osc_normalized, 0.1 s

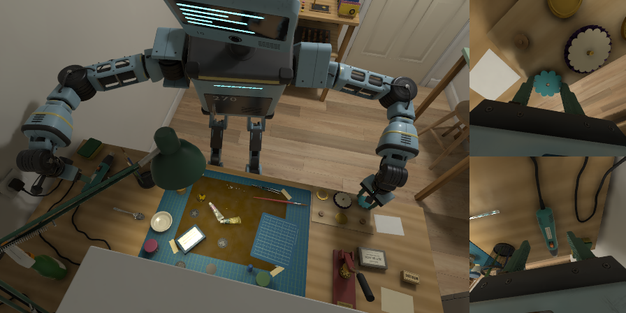R 428 -575 883, -27 5 -96, -19 -98 1, 74. L 393 545 787, 0 0 -100, -84 -55 0, 52. Base. Camera 880 13 1760, -56 -1 -83, -6 100 3

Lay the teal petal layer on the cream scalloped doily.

[0.000, 0.000, 0.000, 0.000, 0.000, 0.000, -0.34, 0.000, 0.000, 0.000, 0.000, 0.000, 0.000, 0.10, 0.000, 0.000, 0.000]
